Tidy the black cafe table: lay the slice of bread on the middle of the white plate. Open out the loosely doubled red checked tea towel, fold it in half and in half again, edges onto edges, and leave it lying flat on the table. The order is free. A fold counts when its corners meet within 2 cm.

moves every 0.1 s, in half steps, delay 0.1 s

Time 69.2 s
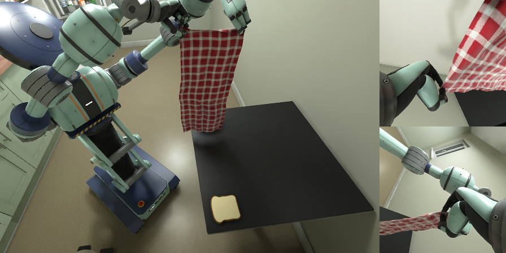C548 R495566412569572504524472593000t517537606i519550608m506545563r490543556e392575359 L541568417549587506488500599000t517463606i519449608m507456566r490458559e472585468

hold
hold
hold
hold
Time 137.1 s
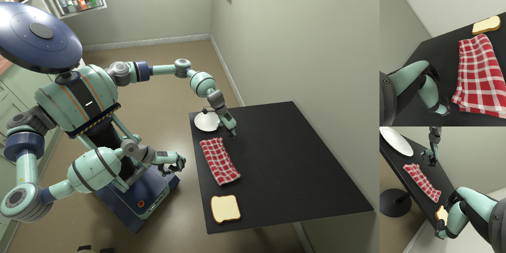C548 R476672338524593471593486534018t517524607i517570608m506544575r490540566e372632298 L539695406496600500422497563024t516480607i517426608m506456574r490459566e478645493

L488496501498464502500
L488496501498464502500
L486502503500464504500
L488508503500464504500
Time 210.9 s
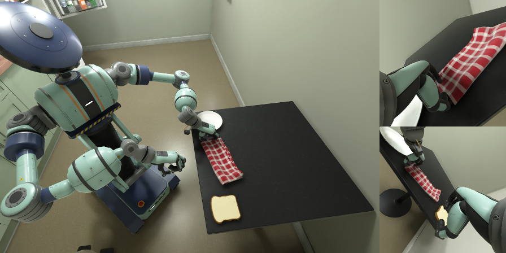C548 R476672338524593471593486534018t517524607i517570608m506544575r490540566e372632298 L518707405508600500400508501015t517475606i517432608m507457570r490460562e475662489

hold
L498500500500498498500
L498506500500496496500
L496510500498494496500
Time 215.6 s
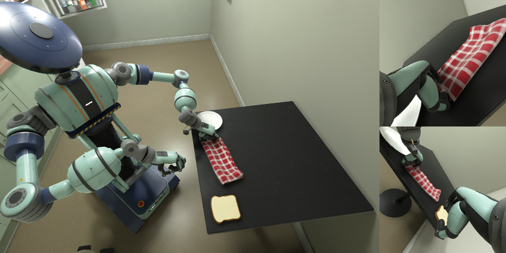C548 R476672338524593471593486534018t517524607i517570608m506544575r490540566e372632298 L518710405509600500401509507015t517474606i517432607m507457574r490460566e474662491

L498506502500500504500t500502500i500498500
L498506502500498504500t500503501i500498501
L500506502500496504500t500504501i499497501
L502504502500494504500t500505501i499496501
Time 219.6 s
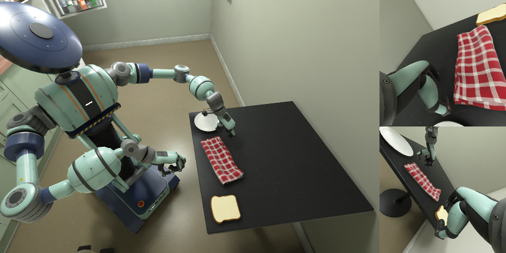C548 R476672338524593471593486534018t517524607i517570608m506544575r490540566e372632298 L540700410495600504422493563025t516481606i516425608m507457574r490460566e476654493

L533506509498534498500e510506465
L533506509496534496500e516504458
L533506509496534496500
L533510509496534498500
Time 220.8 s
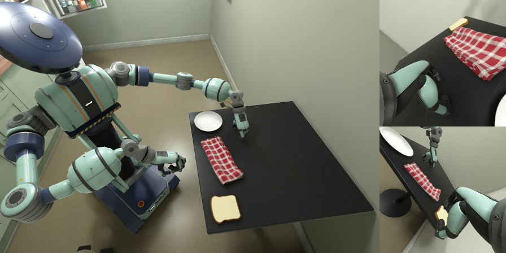C548 R476672338524593471593486534018t517524607i517570608m506544575r490540566e372632298 L558705413499600500470500595025t516481606i516425608m507457574r490460566e481655476

hold
hold
L496498502
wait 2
Li500501500
L490496501500492498500t500497500i500504500
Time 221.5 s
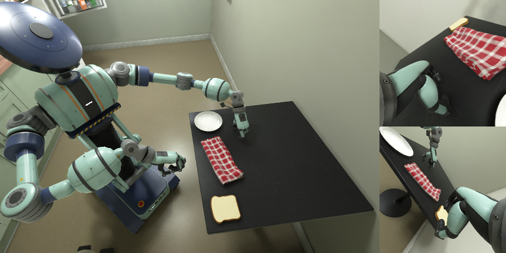C548 R476672338524593471593486534018t517524607i517570608m506544575r490540566e372632298 L558705413499600500470500595025t516481606i516425608m507457574r490460566e481655476

L484494500500484498500t501496500i501505500
L478490500500474500500i501505500
L474490499500468500500i501505500
L472490497500464500500t500499500
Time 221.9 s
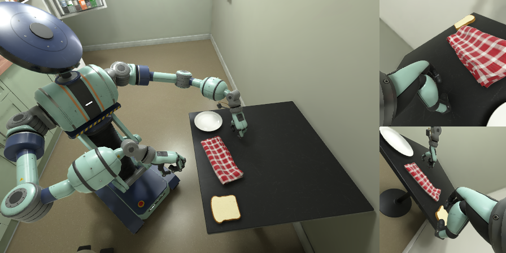C548 R476672338524593471593486534018t517524607i517570608m506544575r490540566e372632298 L555704413500600500457500590019t517478606i517431608m507457574r490460566e479656482

L470490497500464500500t500497500
L469488495498464498500t500496500
L470490497498464500500t500500499i500501500
L472488497500464500500t500499499i500504499m500500499r500500498e502496498
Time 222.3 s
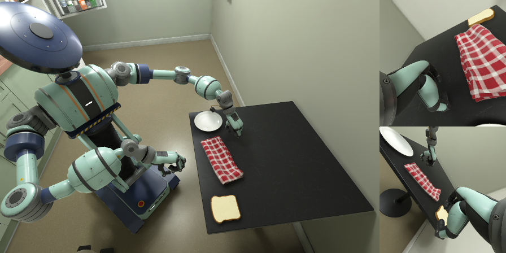C548 R476672338524593471593486534018t517524607i517570608m506544575r490540566e372632298 L550703412500600500435500576014t517474607i518433608m507457574r490460566e477655491

L472488497500464500500t500500501i499500500m499500500r499500500
L472488497498462500500t500500501i500500499
L470490497500462500500t500498500i500498500m500500501r500500501
L472490497500464500500
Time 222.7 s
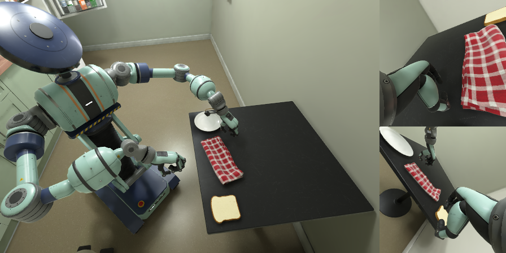C548 R476672338524593471593486534018t517524607i517570608m506544575r490540566e372632298 L544701411500600500417500555014t517474607i518434607m506457574r490460566e476653495

L472490497500464500500
L472490497500464500500
L472490497498464500500
L472490497498462500500
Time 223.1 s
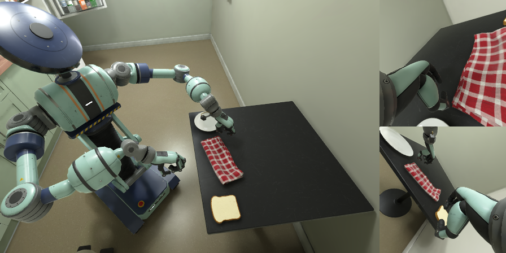C548 R476672338524593471593486534018t517524607i517570608m506544575r490540566e372632298 L538699410501600500405501532012t517472606i518434607m506457575r490460566e476654494

L472490497500464500500
L469492495500464500500
L469496495500464502500
L469498495500464502500e511512453
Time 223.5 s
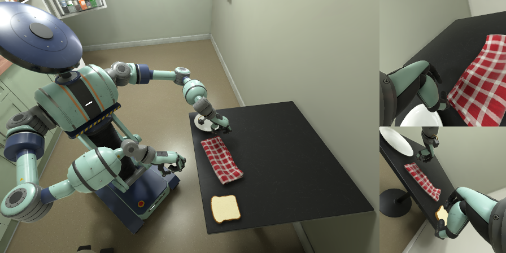C548 R476672338524593471593486534018t517524607i517570608m506544575r490540566e372632298 L532697409501600499400501505012t517472606i518434607m506457575r490460566e476656490

L469500495500464502500
L467500495500464504500
L467502493500464504500
L469502493498464502500
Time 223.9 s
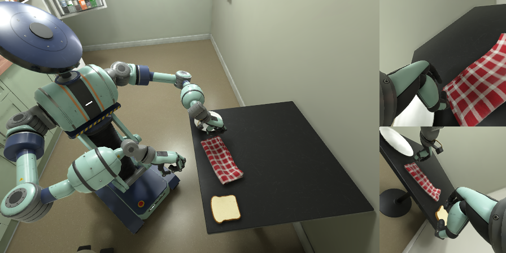C548 R476672338524593471593486534018t517524607i517570608m506544575r490540566e372632298 L525698407498600500403498478012t517472606i518433607m506457575r490460566e478659484

L467502493498464502500
L467502495498466504500
L467502495498466504500e503512451
L467504493498466504500e509494455
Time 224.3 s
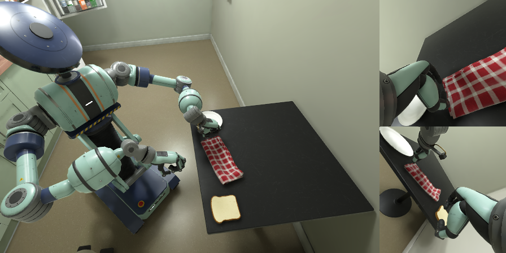C548 R476672338524593471593486534018t517524607i517570608m506544575r490540566e372632298 L519699405497600498412496453012t517472606i518433607m506457575r490460566e478662477

L469504493498468502500e518466462
L473506495500470502500e519458468
L478508498500474502500e515464468
L482516498498482502500e509480473
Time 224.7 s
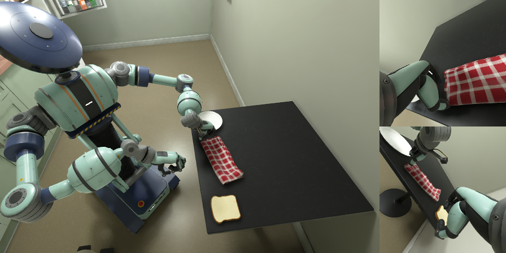C548 R476672338524593471593486534018t517524607i517570608m506544575r490540566e372632298 L513700404496600496426495433012t517472606i518433607m506457575r490460566e481657472

L486520499498488502500e506490477
L492514501e502498480
L496504500e500502482
L498500500
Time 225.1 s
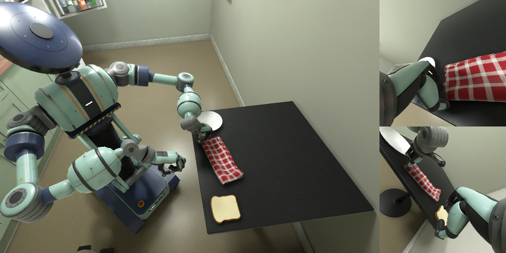C548 R476672338524593471593486534018t517524607i517570608m506544575r490540566e372632298 L511703403496600495431494428012t517472606i518433607m506457575r490460566e482654470

hold
L498500502
L498508502500498500500
L496518500500496500500e502502480
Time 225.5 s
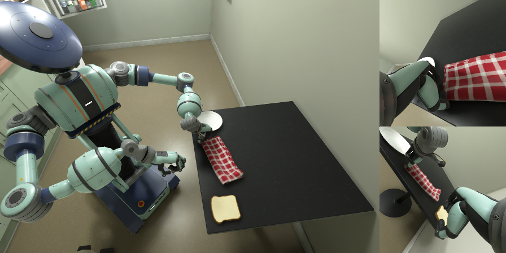C548 R476672338524593471593486534018t517524607i517570608m506544575r490540566e372632298 L511704403496600495431494428012t517472606i518433607m506457575r490460566e482654470

L496522500e504496477
L498520500502500498500e502500478
L498516500504500498500e501500476
L496514502504500496500e501500476
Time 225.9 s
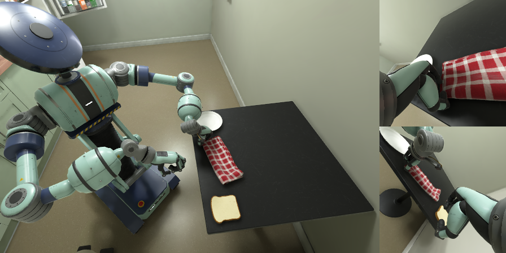C548 R476672338524593471593486534018t517524607i517570608m506544575r490540566e372632298 L511709403497600496432495427012t517472606i518433607m506457575r490460566e482653469

L496508502504500496500e502498478
L496508502t500502501i499498501e504492477
L496508500502506500500t500503501e502496484
L494506501502514500500t500504501i499497502
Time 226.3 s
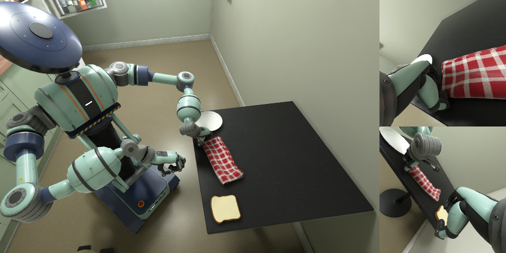C548 R476672338524593471593486534018t517524607i517570608m506544575r490540566e372632298 L511710403499600498432498427012t517472605i517434606m506457575r490460566e483651468

L492506503502516500500t500505501i499495502
L492506503502514500500t500505501
Lt500504501
Li499496502
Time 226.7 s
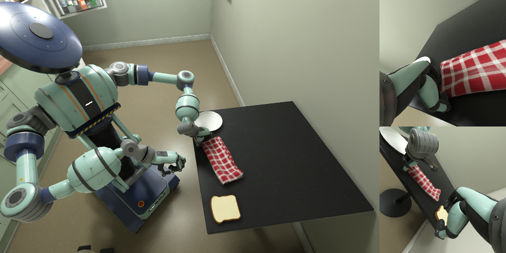C548 R476672338524593471593486534018t517524607i517570608m506544575r490540566e372632298 L510710403500600500425500434018t517476606i517431607m506457575r490460566e483650469

Li499498502
L496506502t500498500i500502500m500500498r500500499
L494508503500502502500t500496500i500503500m500500497r500500497
L492510503500506502500t500497500i500501500m500500498r500500498
L490512503500510502500t500501500i500498501m500500501r500499500
L490512503500512502500t499505501i499494502r500500502
